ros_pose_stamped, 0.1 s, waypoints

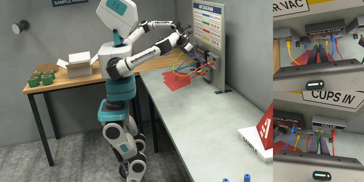R 608 84 213, 64 11 -76, 16 -99 0, 13. L 577 275 211, 43 8 -90, 17 -98 0, 13. Base. Camera 264 -1702 795, -7 92 -39, 99 2 -12
right_pose: {position: {x: 0.6083, y: 0.0845, z: 0.2129}, orientation: {x: -0.935, y: -0.077, z: -0.345, w: 0.029}}
right_gripper: {position: 0.0133}
left_pose: {position: {x: 0.5767, y: 0.2747, z: 0.2106}, orientation: {x: -0.970, y: -0.085, z: -0.226, w: 0.020}}
left_gripper: {position: 0.0134}
base: {forward: 0.0000, left: 0.0000, turn_left: 0.000}

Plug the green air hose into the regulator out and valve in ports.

right_pose: {position: {x: 0.6073, y: 0.0837, z: 0.2137}, orientation: {x: -0.934, y: -0.076, z: -0.347, w: 0.030}}
right_gripper: {position: 0.0003}
left_pose: {position: {x: 0.5806, y: 0.2754, z: 0.2107}, orientation: {x: -0.970, y: -0.085, z: -0.225, w: 0.020}}
left_gripper: {position: 0.0003}
